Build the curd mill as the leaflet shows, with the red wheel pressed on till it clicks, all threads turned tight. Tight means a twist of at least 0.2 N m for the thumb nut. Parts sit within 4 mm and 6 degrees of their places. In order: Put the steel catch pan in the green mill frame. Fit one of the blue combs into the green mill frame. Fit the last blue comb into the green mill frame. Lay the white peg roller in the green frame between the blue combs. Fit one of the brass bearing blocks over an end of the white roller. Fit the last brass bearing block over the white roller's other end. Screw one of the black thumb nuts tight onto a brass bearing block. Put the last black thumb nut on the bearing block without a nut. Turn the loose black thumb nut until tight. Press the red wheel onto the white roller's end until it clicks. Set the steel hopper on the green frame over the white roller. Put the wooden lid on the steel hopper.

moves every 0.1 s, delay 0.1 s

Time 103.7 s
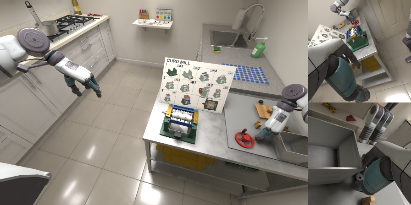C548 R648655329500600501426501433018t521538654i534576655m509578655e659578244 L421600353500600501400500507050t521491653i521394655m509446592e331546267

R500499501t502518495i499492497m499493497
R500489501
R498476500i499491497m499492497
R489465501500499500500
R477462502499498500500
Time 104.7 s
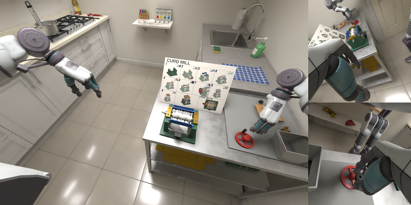C548 R624635331501600501432501427014t520541653i535575654m508577654e659575248 L421600353500600501400500507050t521491653i521394655m509446592e331546267

R447486504500491501500e493497523
R446486504500489501500e493490528
R446486504499487501500e490489532
R447486504499486501500e488488536
R447486504500484500500t504516495i497491497e486486539
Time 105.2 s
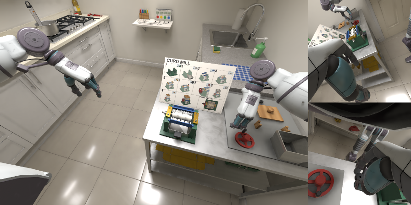C548 R595627333501600500448501414014t520541653i535575654m508577654e654571264 L421600353500600501400500507050t521491653i521394655m509446592e331546268

R448487503500482500500e484480542
R451486504500481501500e482472544
R453486504499481501500e479467544
R454489503499482501500e475471543
R456490503500482500500e473473541
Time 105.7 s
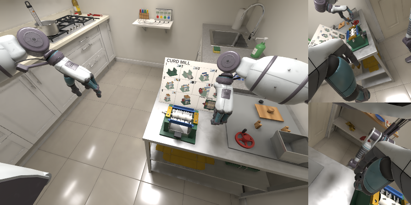C548 R568620334501600500480500402014t521542653i534575654m508577654e643557287 L421600353500600501400500507050t521491653i521394655m509446592e331546267

R459494503500483500500e472475538
R469501502499487501500e477480528
R482506502500492501500e485490516
R493506500
hold
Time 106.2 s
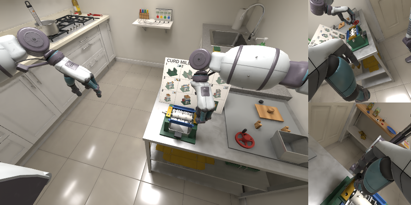C548 R552619336501600500503500400014t521542653i534575654m508577654e634548299 L421600353500600501400500507050t521491653i521394655m509446592e332546267

hold
hold
hold
R499502501498501500500
R499504501496503500500t505515495i498490497
